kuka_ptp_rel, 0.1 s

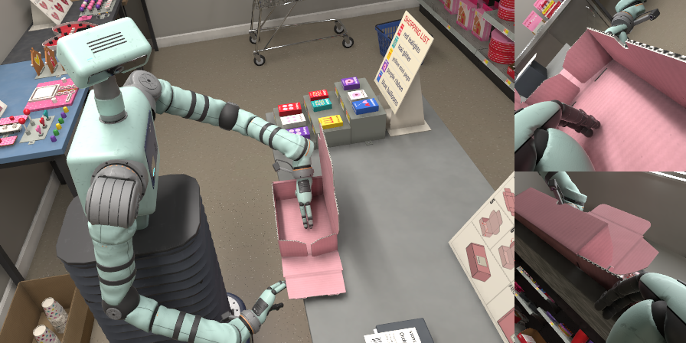R joints -13 5 12 88 135 -62 -99, 376 -237 745, 70 44 -57, 48 30 82, 53, tips 13 6 105, 18 73 105, 3 72 105. L joints 55 25 -53 75 100 -71 -28, 481 -6 813, 1 -2 -100, 2 100 -2, 81, tips 13 10 103, 18 -89 104, 3 -90 105. Torso joints 263. Base. Camera 349 -1020 1832, 1 78 -63, 99 -11 -12

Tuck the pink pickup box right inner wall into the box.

R: PTP_REL {A1 -0.52, A2 0.48, A3 -0.38, A4 2.25, A5 -1.02, A6 1.30, A7 1.53}
R: GRIP(53.6)
L: PTP_REL {A1 -0.01, A2 0.03, A3 -0.01, A4 0.09, A5 -0.03, A6 0.01, A7 0.06}
L: SET_thumb({thumb_x -1.1, thumb_y 0.0, thumb_z 0.0})
